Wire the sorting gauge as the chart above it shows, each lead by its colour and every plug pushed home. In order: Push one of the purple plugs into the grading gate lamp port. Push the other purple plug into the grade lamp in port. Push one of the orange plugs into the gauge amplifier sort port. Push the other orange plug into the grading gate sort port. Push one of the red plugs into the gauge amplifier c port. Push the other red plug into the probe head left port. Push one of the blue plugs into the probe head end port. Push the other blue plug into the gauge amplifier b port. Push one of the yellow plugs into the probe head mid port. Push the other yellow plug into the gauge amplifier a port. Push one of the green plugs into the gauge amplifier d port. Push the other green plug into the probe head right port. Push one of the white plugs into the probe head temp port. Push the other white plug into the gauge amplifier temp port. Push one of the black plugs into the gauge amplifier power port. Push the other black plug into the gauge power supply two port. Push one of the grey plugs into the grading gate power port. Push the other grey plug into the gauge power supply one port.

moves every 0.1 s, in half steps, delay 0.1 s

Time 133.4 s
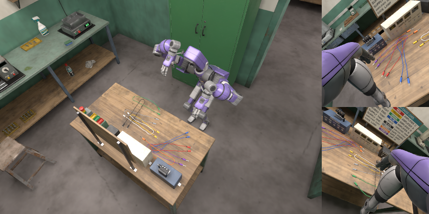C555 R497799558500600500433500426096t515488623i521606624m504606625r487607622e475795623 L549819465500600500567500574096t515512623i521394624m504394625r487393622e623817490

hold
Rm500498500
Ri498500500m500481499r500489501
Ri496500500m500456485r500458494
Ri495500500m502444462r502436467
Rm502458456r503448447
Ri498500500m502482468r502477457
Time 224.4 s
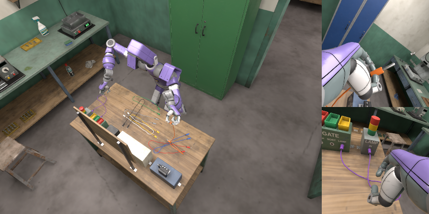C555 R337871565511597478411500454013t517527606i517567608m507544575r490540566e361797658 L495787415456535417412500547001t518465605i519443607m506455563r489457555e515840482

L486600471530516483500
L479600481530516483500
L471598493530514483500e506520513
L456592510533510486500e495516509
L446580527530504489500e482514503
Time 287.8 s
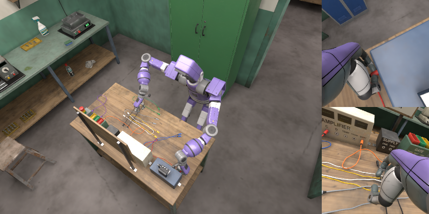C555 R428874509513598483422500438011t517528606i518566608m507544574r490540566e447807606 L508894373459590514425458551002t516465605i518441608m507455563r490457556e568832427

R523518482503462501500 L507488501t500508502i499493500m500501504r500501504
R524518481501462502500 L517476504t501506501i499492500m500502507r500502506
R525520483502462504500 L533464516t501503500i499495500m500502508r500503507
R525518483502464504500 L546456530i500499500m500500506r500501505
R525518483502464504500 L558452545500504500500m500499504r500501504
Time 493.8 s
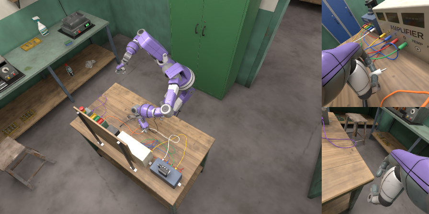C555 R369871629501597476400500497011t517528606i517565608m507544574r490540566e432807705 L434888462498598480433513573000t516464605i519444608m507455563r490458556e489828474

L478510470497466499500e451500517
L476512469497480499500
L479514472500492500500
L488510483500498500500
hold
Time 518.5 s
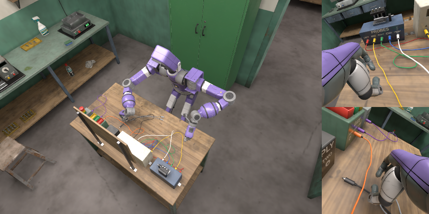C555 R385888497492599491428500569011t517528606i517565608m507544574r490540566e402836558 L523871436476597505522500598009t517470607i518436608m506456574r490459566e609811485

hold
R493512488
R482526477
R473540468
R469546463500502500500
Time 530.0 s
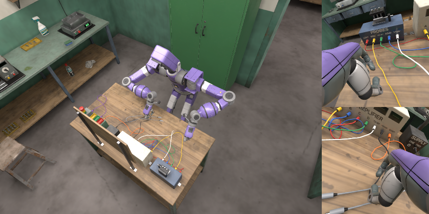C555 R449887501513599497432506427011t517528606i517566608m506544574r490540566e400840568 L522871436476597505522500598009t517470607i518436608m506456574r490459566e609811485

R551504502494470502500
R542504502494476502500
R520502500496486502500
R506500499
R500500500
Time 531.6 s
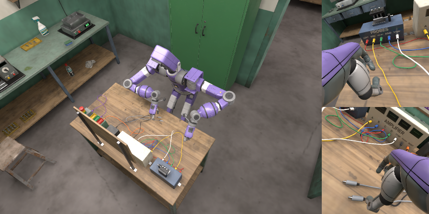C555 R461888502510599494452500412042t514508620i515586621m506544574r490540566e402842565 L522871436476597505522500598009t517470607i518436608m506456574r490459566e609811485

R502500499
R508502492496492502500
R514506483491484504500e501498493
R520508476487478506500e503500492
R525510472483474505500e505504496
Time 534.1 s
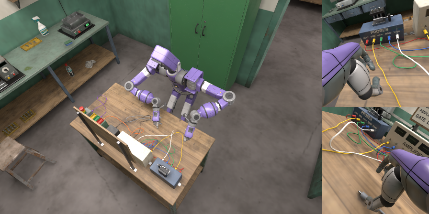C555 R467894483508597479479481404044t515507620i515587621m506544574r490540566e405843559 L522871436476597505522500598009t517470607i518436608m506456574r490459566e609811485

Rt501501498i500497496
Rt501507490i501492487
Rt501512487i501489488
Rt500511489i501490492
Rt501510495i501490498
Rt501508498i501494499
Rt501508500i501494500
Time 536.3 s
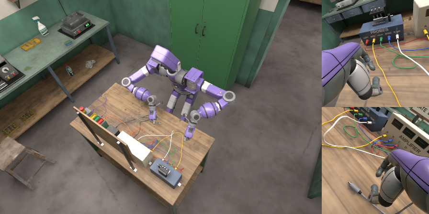C555 R459889489511599493479496402011t517528606i518565607m506544574r490540566e399834563 L522871436476597505522500598009t517470607i518436608m506456574r490459566e609811485

hold
hold
hold
R508512499501510502500
R522526499501520502500
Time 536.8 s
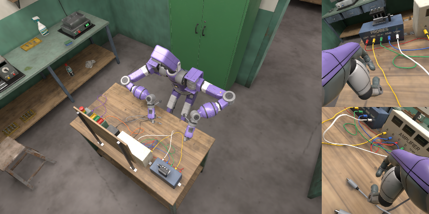C555 R458888491512599497478499402011t517528606i518565607m506544574r490540566e398832565 L522871436476597505522500598009t517470607i518436608m506456574r490459566e609811485

R535538500503530501500
R539546499500534500500
R534548498500530500500e541550465
R524548501501520502500e533538475
R512536502501510502500
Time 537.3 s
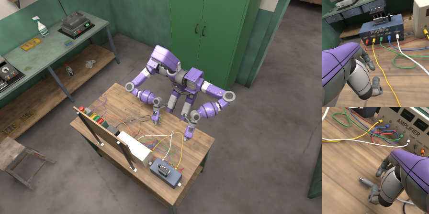C555 R466898491511599495456500410011t517528606i518565607m506544574r490540566e407844556 L523871436476597505522500598009t517470607i518436608m506456574r490459566e609811485

R503524501
R500512500
hold
hold
Rt500505500i500496500
hold
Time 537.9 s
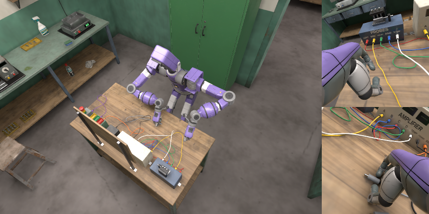C555 R467903491510599495452500412011t517528606i518565607m506544574r490540566e410848555 L522871436476597505522500598009t517470607i518436608m506456574r490459566e609811485

Ri500496500
Ri500496500
Ri500496500
Rt500501500i500496500
Rt500503500i500496500
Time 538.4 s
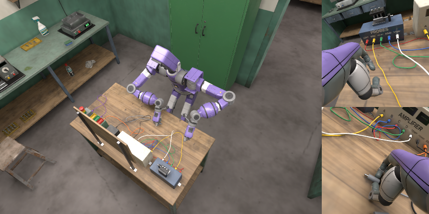C555 R467903491510599495452500412003t517533606i518559607m506544574r490540566e410848555 L522871436476597505522500598009t517470607i518436608m506456574r490459566e609811485

Ri500498500
Rt501503499i501497499
Rt502510494i502490494m500500497r500500497
Rt503517490i504484489
Rt502518489i503483489m500500497r500500497
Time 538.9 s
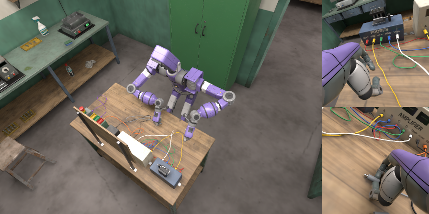C555 R467903491510599495452500412000t518536605i519557607m506544573r490540565e410848555 L522871436476597505522500598009t517470607i518436608m506456574r490459566e609811485

R500496500t502518489i504483489m500500497r500500497
R500488500t502518490m500500497r500500497
R500476500i503482489m500500497r500500497
R498464501i504482489m500500497r500501497
R496450502e488474492
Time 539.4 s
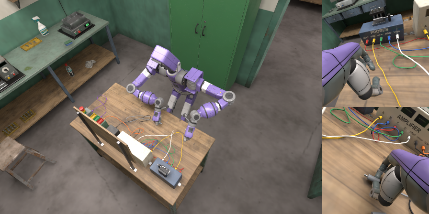C555 R467900491510599495452500412000t517537605i519556607m506544568r490540560e409847555 L522871436476597505522500598009t517470607i518436608m506456574r490459566e609811485

R494438502i504482488m500500497r500501497e487466490
R494440502e488468492
R494450502m500500497r500501498e491474495
R494466502e495484498
Re497490499
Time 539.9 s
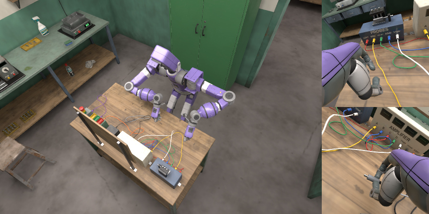C555 R466886491510599495452500412000t517537605i519556607m506544564r490542556e406840553 L522871436476597505522500598009t517470607i518436608m506456574r490459566e609811485

R500498500m500501499r500501499
hold
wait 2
B503502500
B512508500
B522516500
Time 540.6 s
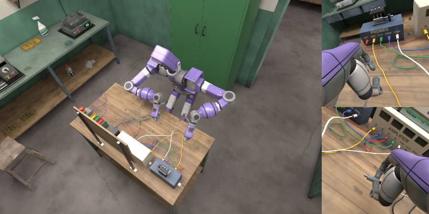C555 R465884491510599495452500412000t517537605i519556607m506545562r490543555e406838553 L522871436476597505522500598009t517470607i518436608m506456574r490459566e609811484

B527520501
B524518501
B514511500
hold
hold
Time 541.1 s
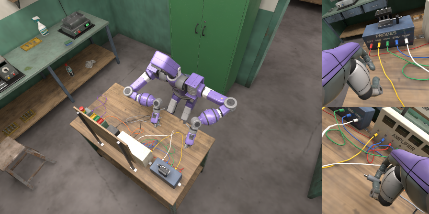C555 R465885476510599495452501412000t517537605i519556607m506545562r490543555e406838538 L522872421476597506522500598009t517470607i518436608m506456574r490459566e609811471

hold
hold
hold
hold
hold
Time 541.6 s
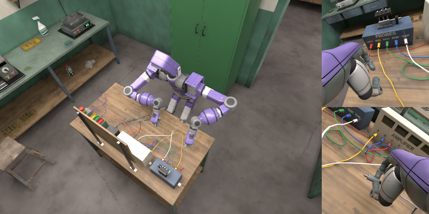C555 R465885477510599495452500412000t517537605i519556607m506545562r490543555e406838539 L522871422476597505522500598009t517470607i518436608m506456574r490459566e609811471

R480500509500510500500
R459500516498520501500
R439500524496530502500
R426500530496534502500e477496547
R420500532499538503500e476492550
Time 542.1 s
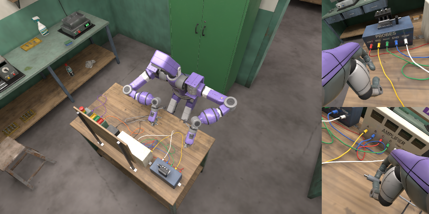C555 R457885480509599492441499419000t517537605i519556607m506545562r490543555e403839544 L522871422476597505522500598009t517470607i518436608m506456574r490459566e609811471

R422500531499538503500e479494548
R421500529497538503500e484494548
R422502531497538503500e486494548
R420500532497538503500e487492545
R420500532499540503500e488494542
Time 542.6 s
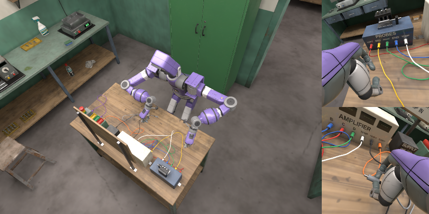C555 R436885489504599487417496444000t517537605i519556607m506545562r490543555e398837558 L522871422476597505522500598009t517470607i518436608m506456574r490459566e609811471

R421500529499538503500e491492539
R419500530500538504500e492490538
R421500529500538504500e493492535
R422500531500538504500e495492533
R422500531500538504500e495490528
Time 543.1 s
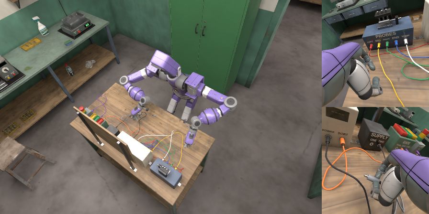C555 R414885497496599486403493477000t517537605i519556607m506545562r490543555e395835569 L522871422476597505522500598009t517470607i518436608m506456574r490459566e609811471

R419500530500540504500e496490526
R423500529500538504500e496492521
R421500529500538504500t503517491i504482487e498492520
R421500529500538504500e498492516
R419498530502538504500
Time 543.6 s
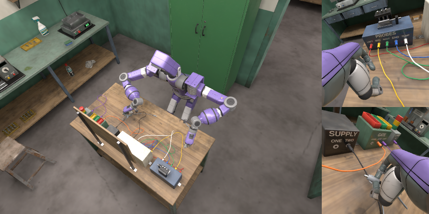C555 R393885505488599489401490513000t517537605i519556607m506545562r490543555e394833576 L522871422476597505522500598009t517470607i518436608m506456574r490459566e609811471

R420500532502538504500
R423500529500538504500
R423502529502538504500
R420502528502538504500
R423512518502534504500e498498481
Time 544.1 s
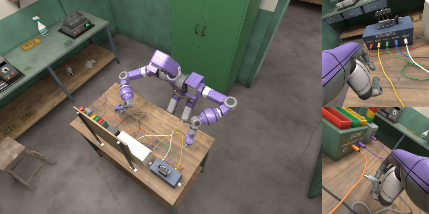C555 R371885513483598495412487546000t517536605i519556607m506545562r490543555e394832578 L522871422476597505522500598009t517470607i518436608m506456574r490459566e609811471

R428522505502528504500
R448528490502516504500
R471528482501506502500
R489518485
R498506494
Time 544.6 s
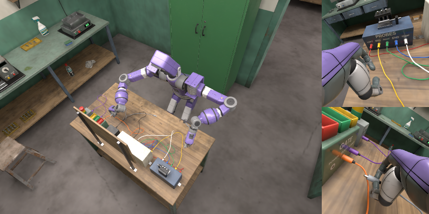C555 R355890514480598500424485563000t517536605i519556607m506545562r490543555e394833571 L522871422476597505522500598009t517470607i518436608m506456574r490459566e609811471

hold
hold
hold
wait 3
R501500497
hold
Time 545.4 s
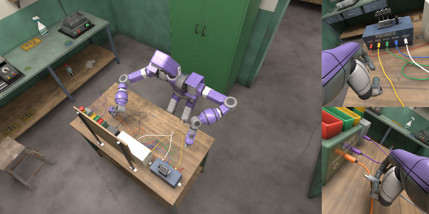C555 R355891513480598500424485563000t517536605i519556607m506545562r490543555e394834570 L522871422476597505522500598009t517470607i518436608m506456574r490459566e609811471

hold
hold
R492502491
R482506479
R475510467498500501500
R471512462
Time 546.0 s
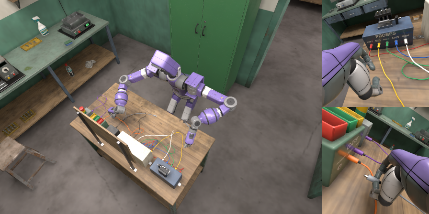C555 R353892511480598500424485563000t517536605i519556607m506545562r490543555e395834568 L522871422476597505522500598009t517470607i518436608m506456574r490459566e609811471

R472510464499500503500
R475508467
R480504474
R485500480
R490500487
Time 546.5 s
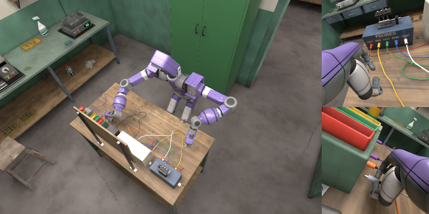C555 R346894502479598499424484563000t517536605i519556607m506545562r490543555e397836557 L522871422476597505522500598009t517470607i518436608m506456574r490459566e609811471

R494500492
hold
hold
hold
hold
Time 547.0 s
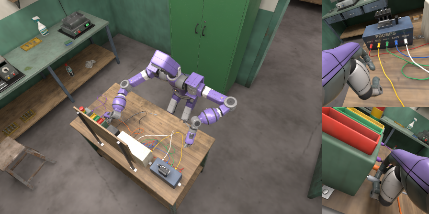C555 R345894500479598499424484564000t517537605i519556607m506545562r490543555e398836555 L522871422476597505522500598009t517470607i518436608m506456574r490459566e609811471

R497502493
R496502486
R496500485
R496498485
R495500483
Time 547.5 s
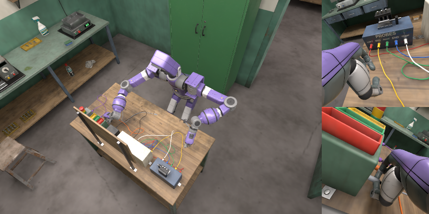C555 R345894500479598499425484564000t516537605i519556607m506545562r490543555e398836553 L522871422476597505522500598009t517470607i518436608m506456574r490459566e609811471

R495500483t505517491i504482486
hold
hold
hold
R499500492t502509496i502490494
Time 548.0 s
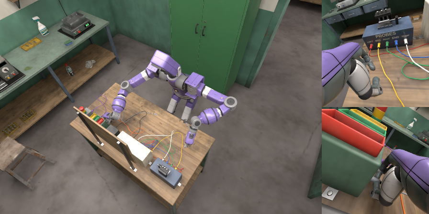C555 R344894498479598499425484564000t516537605i519556607m506545562r490543555e399836552 L522871422476597505522500598009t517470607i518436608m506456574r490459566e609811471

R498500496500500500500t499500500i500499500
R499500498t500499500i500501500
R500500500t500498500i500501500
Rt501498499i500501499e498492501
R501498502t501497501i500502499
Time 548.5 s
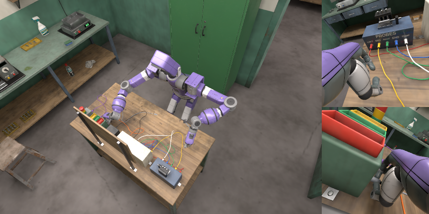C555 R344894498479598499425484564002t516535606i518559608m506545562r490543555e399836552 L522871422476597505522500598009t517470607i518436608m506456574r490459566e609811471

R504486505t501496500i500503499
R513474510t500498500
R524462520t500499500i499503500m500499505r500498504
R533456536t501500501m500499506r500497506
R544454553500496500500i500501501m500501507r500497507
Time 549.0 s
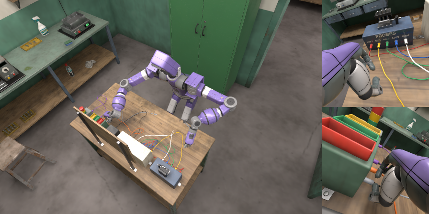C555 R347889501479598499425484564007t516531605i518562607m506544563r490543556e397833556 L522871422476597505522500598009t517470607i518436608m506456574r490459566e609811471

R549456564499490498500t501499501m500500506r500499506
R535470552498480496500t500499500m500500505r500500505
R518482538500470496500m500499504e492474573
R503494523500464496500
R498498516500464496500
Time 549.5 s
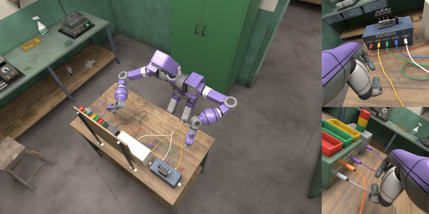C555 R356879513480598495416485552008t517530606i518563608m506544573r490540565e393828577 L522871422476597505522500598009t517470607i518436608m506456574r490459566e609811471

R497502514500464496500
R495500513499462498500
R494500511499462498500
R494500511498464496500
R494500511498464496500
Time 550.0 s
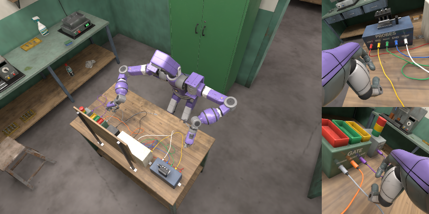C555 R355879517485598489403488521008t517530606i518563608m506543574r490540566e394824591 L522871422476597505522500598009t517470607i518436608m506456574r490459566e609811471

R495500513498464496500
R498500512500464496500
R501500513501464497500
R510500513501464497500
R522504517500464496500
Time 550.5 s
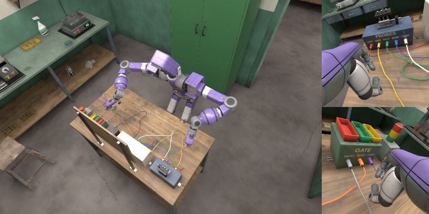C555 R355879520493599486401491487008t517530606i518563608m506543574r490540566e396820603 L522871422476597505522500598009t517470607i518436608m506456574r490459566e609811471

R537508519500462496500
R551510522501462497500
R560510522501464497500
R566510522501464497500
R566510522501464497500
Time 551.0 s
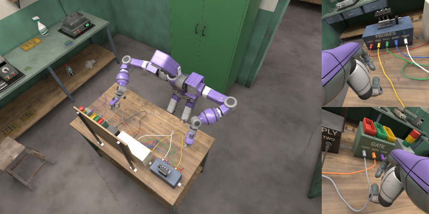C555 R366881525500599486411493454008t517530606i518563608m506543574r490540566e401814615 L522871422476597505522500598009t517470607i518436608m506456574r490459566e609811471

R569512523503462497500
R567512524503464497500
R569512523503464497500
R567512524503464497500e520486526
R566512522503464497500e519488524
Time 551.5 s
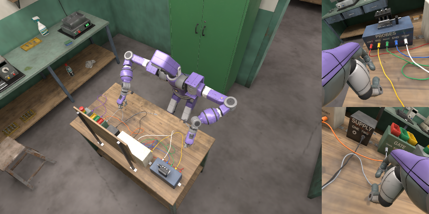C555 R384884531506599489431496427008t517530606i518563608m506543574r490540566e407808623 L522871422476597505522500598009t517470607i518436608m506456574r490459566e609811471

R569510523503462497500
R566510522503464497500
R556512519501470497500
R543508514502476499500
R525504509502486499500
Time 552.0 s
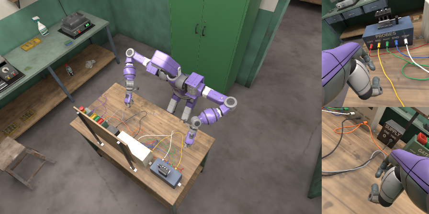C555 R401887537511599494458499409008t517530606i518563608m506543574r490540566e411805628 L522871422476597505522500598009t517470607i518436608m506456574r490459566e609811471

hold
hold
hold
B499501500
B498505500
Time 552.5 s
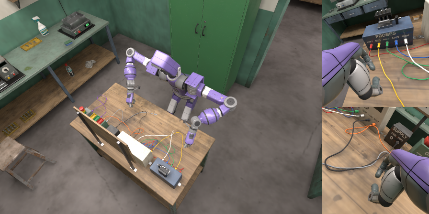C555 R405888538511599495463500407008t517530606i518563608m506543574r490540566e412804628 L522871422476597505522500598009t517470607i518436608m506456574r490459566e609811471

B497512500
B496518500
B494524499
B492528499
B492531500
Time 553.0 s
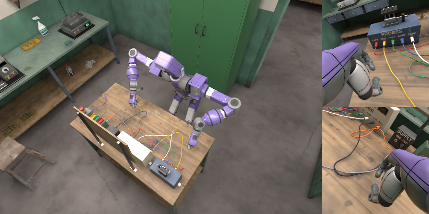C555 R413888535511599495463500407008t517530606i518563608m506543574r490540566e418804626 L530871419476597505522500598009t517470607i518436608m506456574r490459566e615811468

B491533500
B491536499
B490537499
B491535500
B491533500
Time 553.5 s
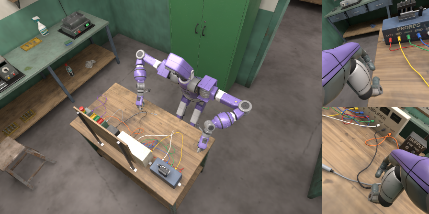C555 R431888527511599495463500407008t517530606i518563608m506543574r490540566e436804619 L548871411476597505522500598009t517470607i518436608m506456574r490459566e633811461

B492529499
B493526499
B495521500
B496516500
B498509500
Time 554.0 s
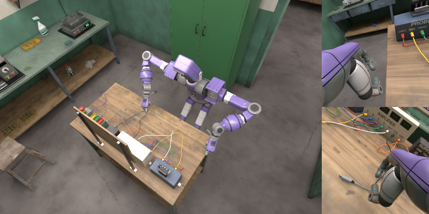C555 R444887522511599495463500407008t517530606i518563608m506543574r490540566e450804613 L561871405476597505522500598009t517470607i518436608m506456574r490459566e647811454

hold
hold
hold
hold
hold
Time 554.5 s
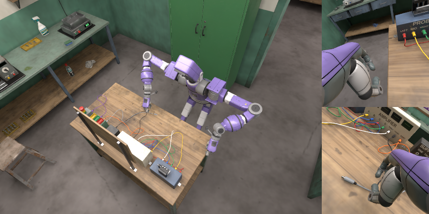C555 R445888521511599495463500407008t517530606i518563608m506543574r490540566e452804612 L562871405476597505522500598009t517470607i518436608m506456574r490459566e649811453

R513512494t500498500i499502500
R528526488
R540538483
R546546480
R540548483
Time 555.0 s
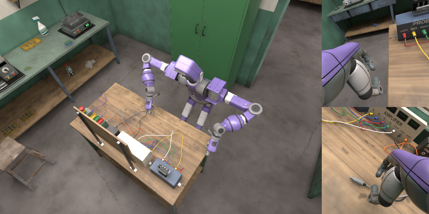C555 R451894519511599495463500407011t517528606i517565608m507544574r490540566e450807609 L562871405476597505522500597009t517470607i518436608m506456574r490459566e649811453

R528544488500498500500
R514534496
R504524500
R501512502
R500504500
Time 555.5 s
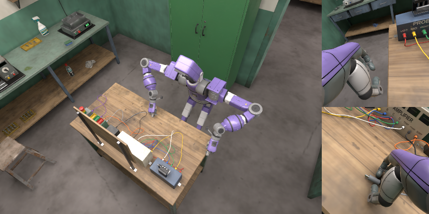C555 R457903517511599495464500407011t517528606i517565608m507544574r490540566e446814604 L562871405476597505522500597009t517470607i518436608m506456574r490459566e649811453

hold
hold
Rt500505500i500495500
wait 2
Ri500495500
Rt500501500i500495500
